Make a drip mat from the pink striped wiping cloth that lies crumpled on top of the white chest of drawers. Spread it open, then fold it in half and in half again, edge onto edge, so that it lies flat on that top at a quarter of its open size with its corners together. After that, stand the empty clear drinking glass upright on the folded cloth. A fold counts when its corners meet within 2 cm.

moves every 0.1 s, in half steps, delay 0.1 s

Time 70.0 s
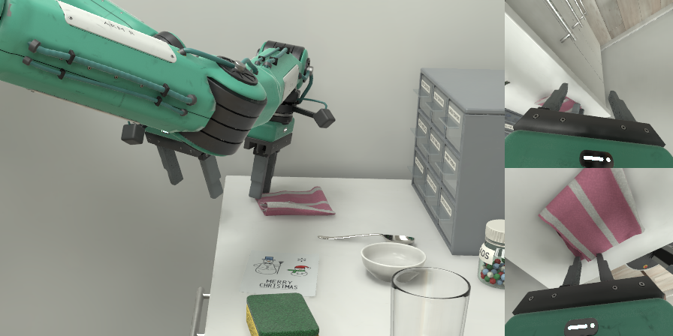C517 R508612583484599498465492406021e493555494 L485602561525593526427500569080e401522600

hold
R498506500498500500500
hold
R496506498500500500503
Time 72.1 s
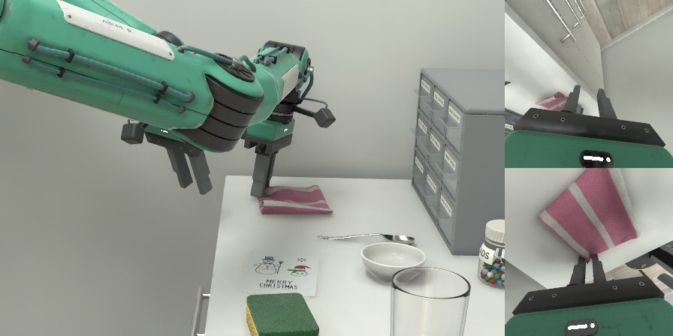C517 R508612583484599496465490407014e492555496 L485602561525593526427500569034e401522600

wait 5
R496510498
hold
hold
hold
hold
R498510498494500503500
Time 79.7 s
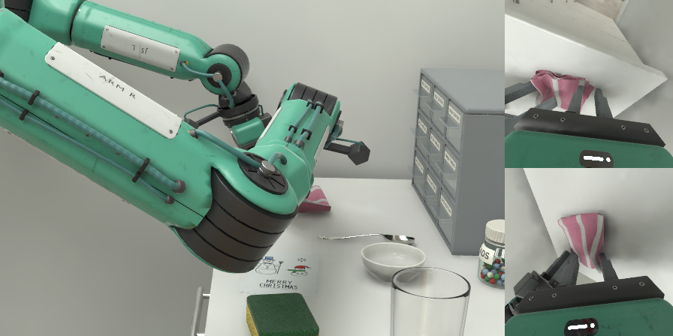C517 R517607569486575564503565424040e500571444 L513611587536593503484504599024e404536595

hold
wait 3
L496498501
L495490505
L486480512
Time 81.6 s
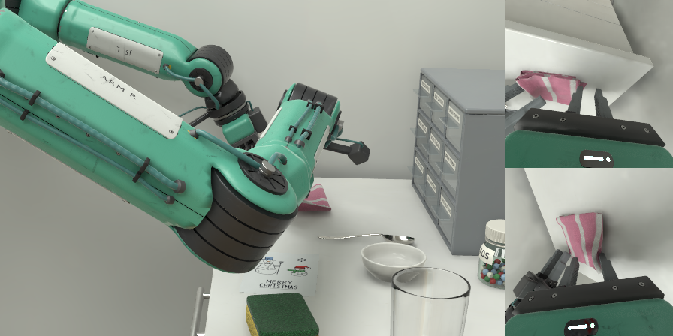C517 R517607570486575564503565424040e500571445 L514609595550587506494497600024e397535602

hold
hold
hold
hold
L498502500
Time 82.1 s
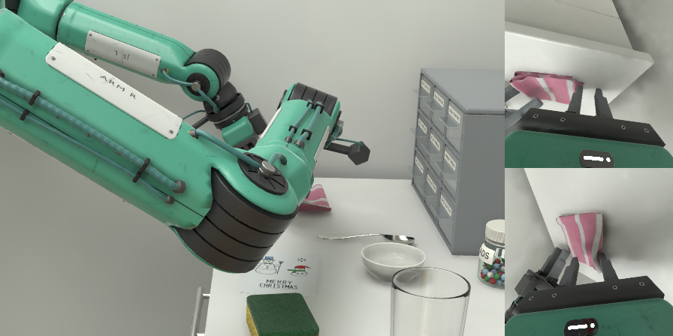C517 R517607570486575564503565424040e500571445 L515610595553585507495495600024e397536602

L498504500
L496504500
L496502500
L496502500
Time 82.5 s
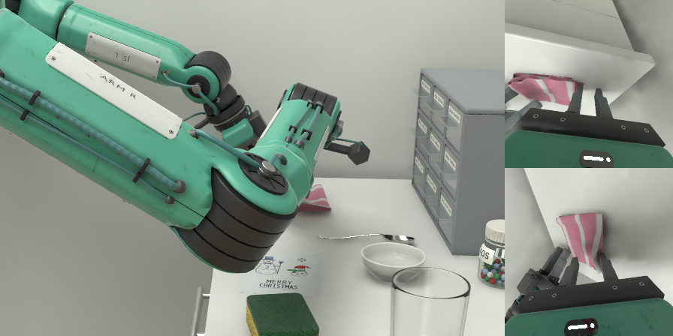C517 R517607570486575564503565424040e500571445 L515611595553585507495495600024e397536602

L496504500
L496498500
hold
hold
L498498500
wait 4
L496500500
L495500495
L493500491
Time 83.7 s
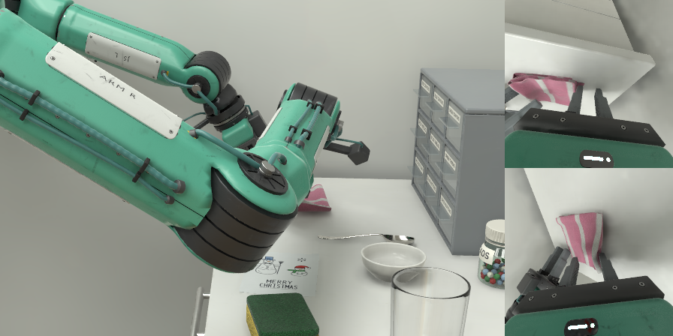C517 R517607570486575564503565424040e500571445 L515611595553585507495495600024e397536602

L494500487
L492500485
L492500485
L492500487
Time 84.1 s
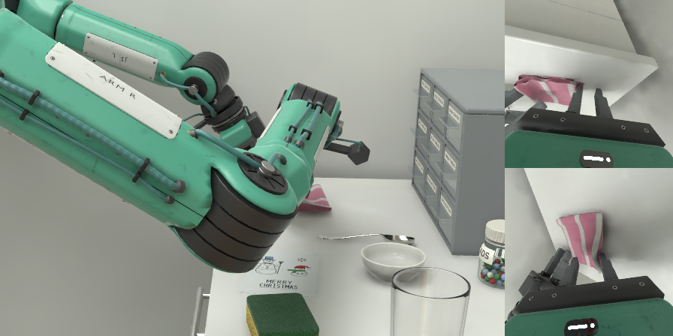C517 R517607570486575564503565424040e500571445 L514611593553585507495495600024e397536602

hold
hold
hold
R498498500499496506500 L497500506
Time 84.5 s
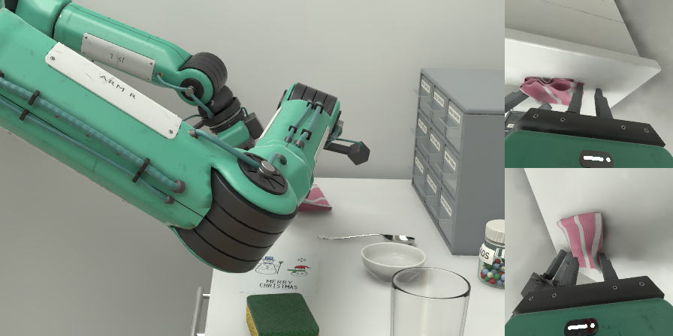C517 R517607570486575564503565424040e500571445 L513611592553585507495495600024e397536603

R498496500499490512500 L498500514
R498496500498488514500 L498500520
R498498500500488514500 L498498520
R498496498500488514500 L496490514495498505500
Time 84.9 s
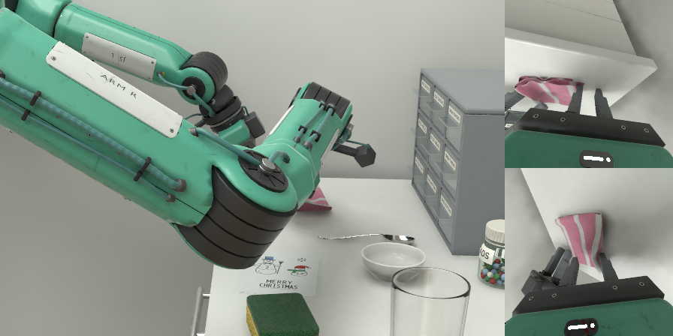C517 R517607570478575563503565424040e500571447 L513611594553585507495495600024e396536603

R498496498500488512500 L494480499493498511500
R498496500500488512500 L491474477490498513500
R498496500499488512500 L485474460491498511500
R498496500499494508500 L482478449493500507500
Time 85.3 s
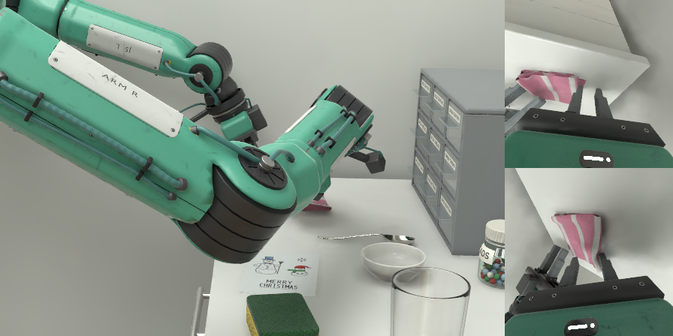C517 R517607569464571560503565425040e500571451 L513608594547588503494499600024e397534602

L483484443493500505500
R498498500500500500500 L483488441494500503500
R498498500 L485488440496502501500
L489494440496504500500
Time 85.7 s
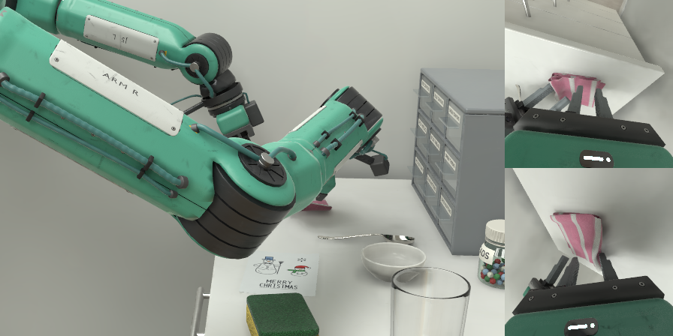C517 R517607570460570559503565424040e500570453 L510605582543590499494504600024e398532603

L493498443496504498500
L496500453498504498500
L496498465498504498500
L496498481
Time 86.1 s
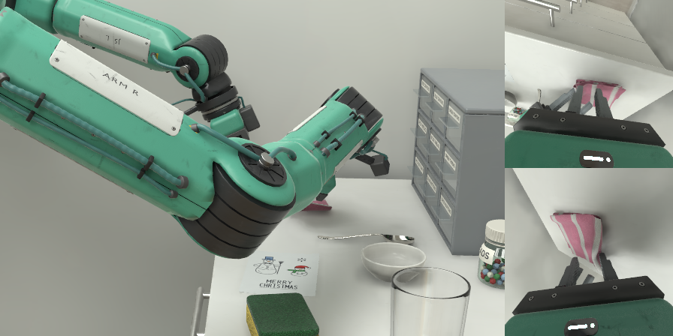C517 R517607570460570559503565424040e500570453 L508604570544590496497506600024e399531601

hold
hold
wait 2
L499500496500500500505
L501504492
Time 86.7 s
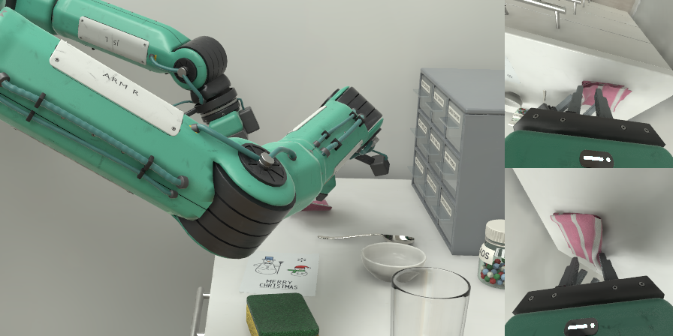C517 R517607570460570559503565424040e500570453 L508604568544590495498507600024e399531601

L503510492
L507516495
L508520499
L506518499
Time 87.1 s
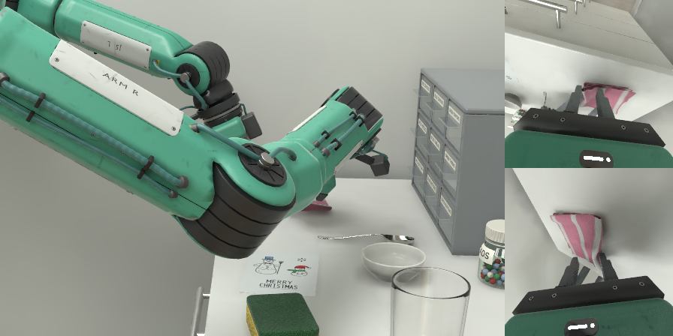C517 R517607570460570559503565424040e500570453 L510607566544590495498507600029e400533599

L502510498
hold
hold
hold
hold
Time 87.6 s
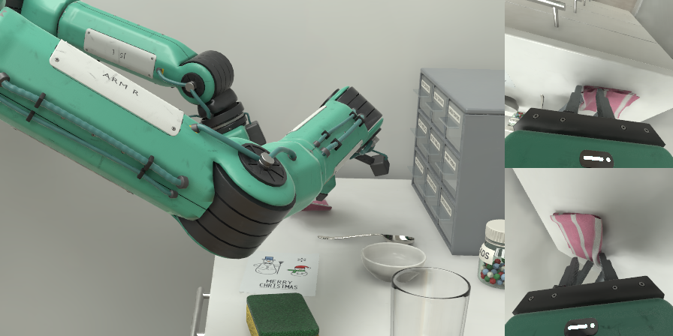C517 R517607570460570559503565424040e500570453 L511609566544590495498507600029e402535598

L498498500500500500490
L498498500500500500490
L496498500500500500490
L496498500500500500491
L496498501500500500493
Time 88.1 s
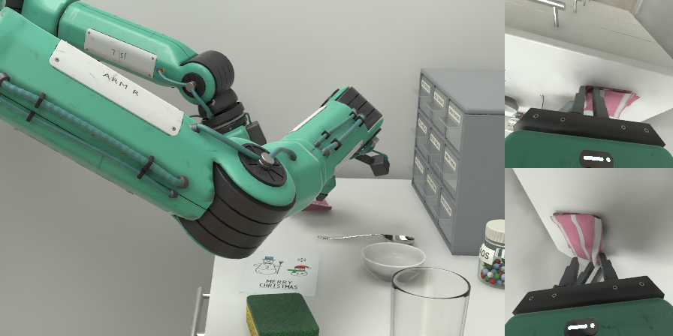C517 R517607570460570559503565424040e500570453 L511610566544590495498507600015e402535597

L498498500500500500495
hold
hold
hold
